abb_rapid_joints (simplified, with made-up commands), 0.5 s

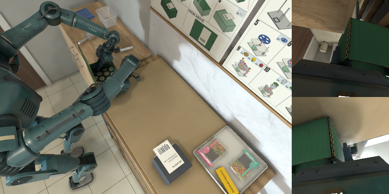R joints 94 -7 -124 42 -38 103 41, 450 -8 43, -62 -6 -78, 2 -100 5, 19. L joints 101 25 -127 68 -46 97 31, 444 205 39, -62 -2 -79, 2 -100 0, 9. Torso joints 357. Base. Camera 354 -522 815, 27 46 -85, 88 -47 2
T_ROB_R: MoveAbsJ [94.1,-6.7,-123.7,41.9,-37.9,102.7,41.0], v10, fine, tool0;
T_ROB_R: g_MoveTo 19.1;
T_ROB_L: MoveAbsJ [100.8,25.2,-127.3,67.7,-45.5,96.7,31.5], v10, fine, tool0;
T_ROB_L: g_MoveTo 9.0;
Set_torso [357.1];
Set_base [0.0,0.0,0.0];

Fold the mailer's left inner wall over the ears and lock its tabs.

T_ROB_R: MoveAbsJ [90.4,-8.5,-125.0,37.9,-39.7,101.8,39.7], v50, fine, tool0;
T_ROB_R: g_MoveTo 14.3;
T_ROB_L: MoveAbsJ [100.4,24.8,-127.4,66.6,-45.5,97.2,31.1], v10, fine, tool0;
T_ROB_L: g_MoveTo 0.0;
Set_base [0.0,-0.1,0.0];
